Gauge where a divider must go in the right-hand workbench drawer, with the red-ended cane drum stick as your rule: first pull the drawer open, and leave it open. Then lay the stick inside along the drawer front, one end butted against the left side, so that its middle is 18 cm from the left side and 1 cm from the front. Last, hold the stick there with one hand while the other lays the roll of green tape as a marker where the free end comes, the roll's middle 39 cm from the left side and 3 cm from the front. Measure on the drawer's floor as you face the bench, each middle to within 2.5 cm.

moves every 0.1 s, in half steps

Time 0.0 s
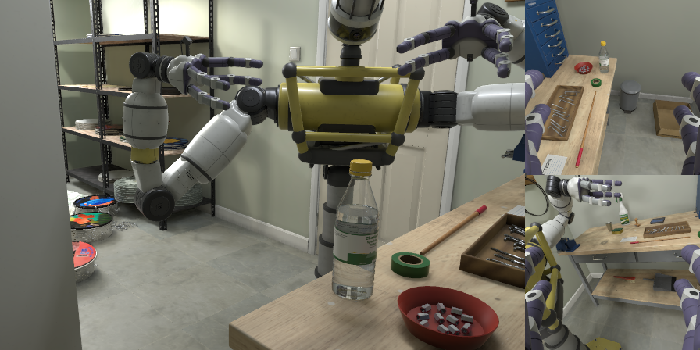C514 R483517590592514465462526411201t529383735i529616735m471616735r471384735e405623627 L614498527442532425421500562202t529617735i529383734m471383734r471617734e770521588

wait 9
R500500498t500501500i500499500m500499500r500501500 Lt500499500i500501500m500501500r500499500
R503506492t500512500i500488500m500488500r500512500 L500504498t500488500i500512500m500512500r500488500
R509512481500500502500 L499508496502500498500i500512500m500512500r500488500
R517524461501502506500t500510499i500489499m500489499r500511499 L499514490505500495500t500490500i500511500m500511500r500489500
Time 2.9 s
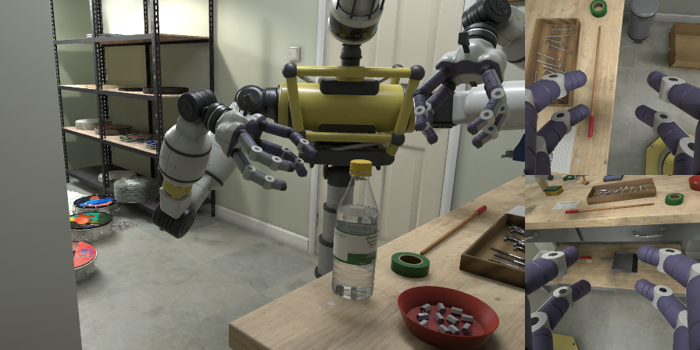C514 R521568521577542452442514419081t529441734i529548735m471548735r471452735e425633615 L609540502466581453424505564085t529562734i529451732m471451732r471549732e746518564

R547558429499510510500t500512500i500488500m500488500r500512500e534510481 L492548469514500484500t500488500i500505496m500505496r500495496
R549558427499510510500t500512500i500488500m500488500r500512500e536510481 L493548467514498486500t500488499i500503496m500503496r500497496
R549560427497510508500t500512500i500488500m500488500r500512500e538510481 L493550465514498486500t500498499i500503499m500503499r500497499
R549558427497510508500t500512500i500488500m500488500r500512500e539510479 L493548467514500484500t500494499i500511496m500511496r500489496
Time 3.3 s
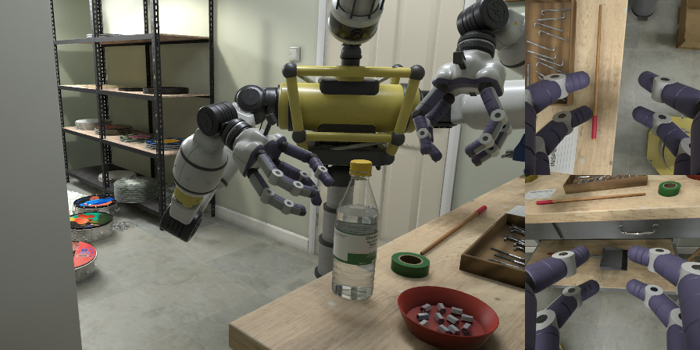C514 R531581505571548449438510423052t529456734i529533735m471533735r471467735e432634609 L608551495475590463424506565072t529552734i529454730m471454730r471546730e736518557

R547558427499510508500t500512500i500488500m500488500r500512500e541508476 L492548469512500484500t500495495i500500499m500500499r500500499
R548558425499510510500t500512500i500488500m500488500r500512500e543504474 L491550467512500484500t500488498i500509497m500509497r500491497
R549556427499510510500t500512500i500495500m500495500r500505500e543504476 L491548467512500486500t500483496i500517494m500517494r500483494
R549558427497510510500t500512500i500495500m500495500r500505500e545504476 L492544471512500486500t500501498i500496500m500496500r500504500
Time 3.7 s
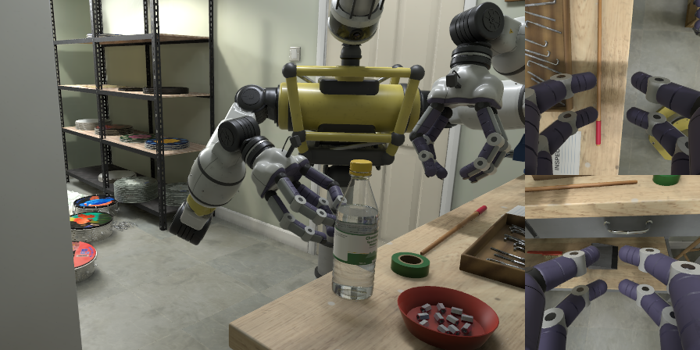C514 R541593489564554445433506426025t529471734i529522735m471522735r471478735e441634603 L607561489486595474426507567042t529536730i529469725m471469725r471531725e725518550

R548558425497508508500t500512500i500496500m500496500r500504500e545504476 L495542475511498488500i500490502m500490502r500510502
R543554432499508508500t500502499i500494498m500494498r500506498e543502478 L495534478507498491500
R537544445499508506500t500509496i500480493m500480493r500519493e538502483 L496522484505500493500
R527530462497506504500t500504499i500495498m500495498r500505498e527504490 L497514490501500496500
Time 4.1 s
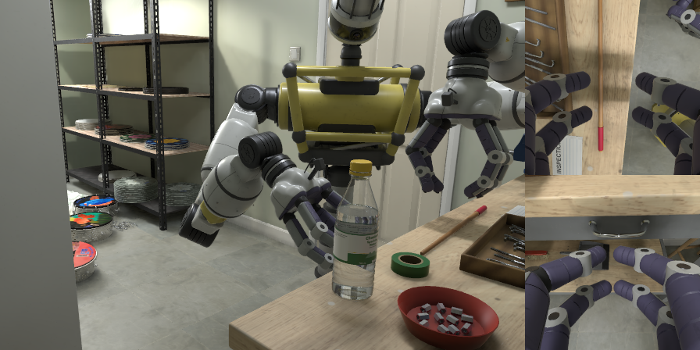C514 R550604475559557443430502429002t529482732i529509731m471511732r471489731e450634597 L606568485492598481426507567065t529545729i529455728m471455728r471545728e717519546

R515520478497506504500t500513496i500486494m500486494r500514494 L499510494499500496500r500501500
R507508489498504502500t500498503i500510504m500507503r500493503 L500504498
Rt500501500i500498500m500496499r500504499
R500500500t500496502i500509504m500507503r500493503
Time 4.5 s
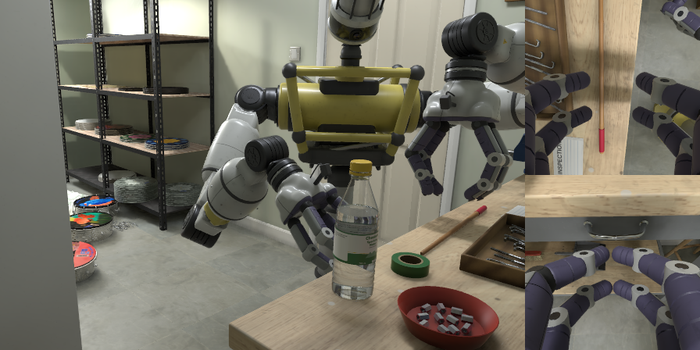C514 R551606473557558442429500430001t529484733i529511732m471512732r471488732e452634596 L606569485494598480426509567065t529546729i529455728m471455728r471545728e716519546

Rt500498501m500505502
Lt500506506i500493506m500493506r500506506
R505502493 L500502498504500499500t500507506i500492506m500492506r500507506
R512504484 L497508496508500499500
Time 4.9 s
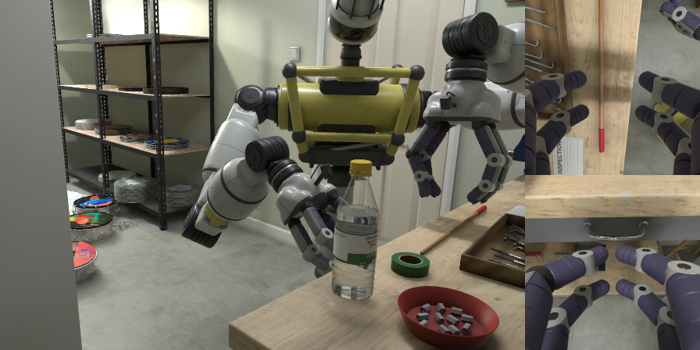C514 R552606472557558441428500430009t529482734i529517734m471517735r471483734e452634596 L606569485494598482426508567079t529552734i529448734m471448734r471552734e716519545

R522506471 L495518495516500496500
R531508460 L495524495521500493500
R536510453e537492477 L495526493521500491500
R538512452e539494479 L497530494519500491500
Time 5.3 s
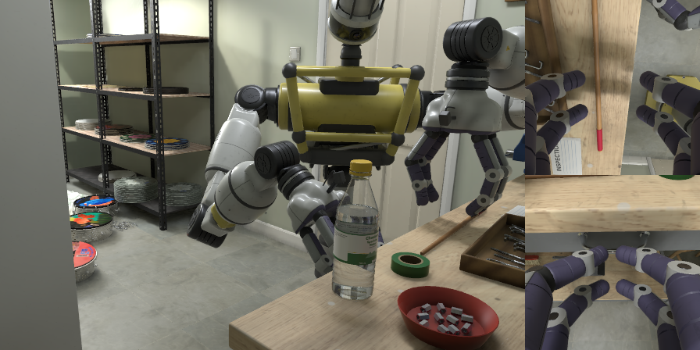C514 R559608463557558442429500430010t529482734i529517734m471518735r471482734e458631591 L605574484498600497427501568080t529553735i529447734m471447734r471553734e707521542

R535516459e534496483 L497534496
R528518466e527498490 L500536498
R525520474 L500528500
R521522479 L500516502498500500500
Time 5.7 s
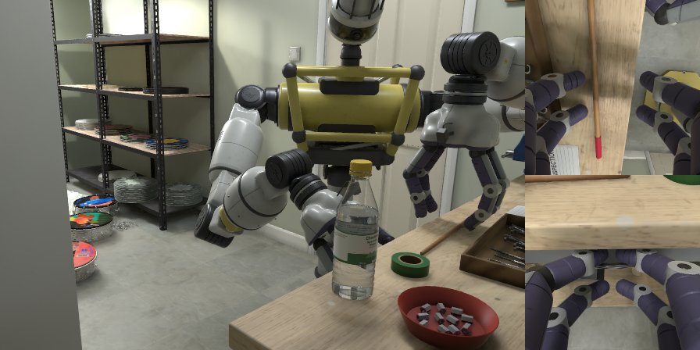C514 R565613456557558442429500430010t529482734i529517734m471518735r471482734e464630587 L605581484500600500426500568080t529553735i529447734m471447734r471553734e705524541

R511522488500502500500 L498510502
R495514505503500504500 L494504503
R479506523505500507500 L489500510
R464502535512500511500 L487500512
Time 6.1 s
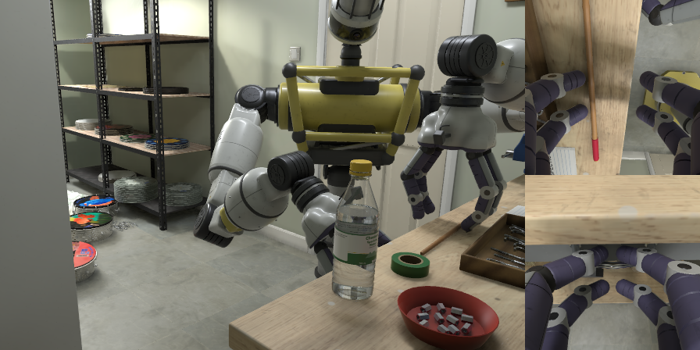C514 R564615458555561443429500430010t530483734i529519735m471518735r471482734e464630587 L604582485500600500427500568080t529553735i529447734m471447734r471553734e705524541

R448502549516500516500e471482492 L486500514e496494501
R436502561521500519500e466476486 L482500515e494492499
R430502568523500523500e461468481 L482500515
R428504568526500525500e463462477 L485500512
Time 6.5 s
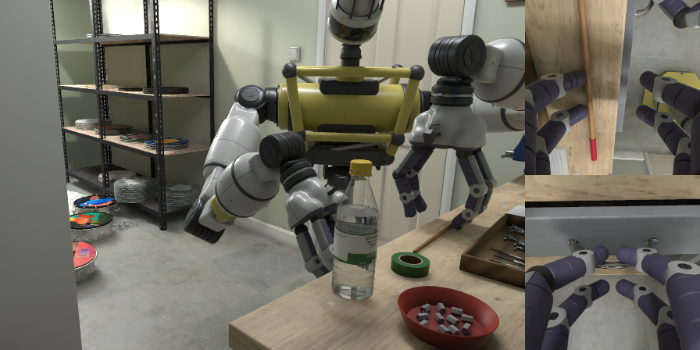C514 R550614471545575451428499431009t530483734i529518735m471518735r471482734e456626585 L600582488500600499427501568080t529553735i529447734m471447734r471553734e703523540

R428504568528498525500e462454475 L491500507
R428504568530498524500t499499501e433430469 L495498505
R429504570530498526500e404402464 L500492500
R428506568530498524500e395388470 L503486496t500495497i500506498m500506498r500494497
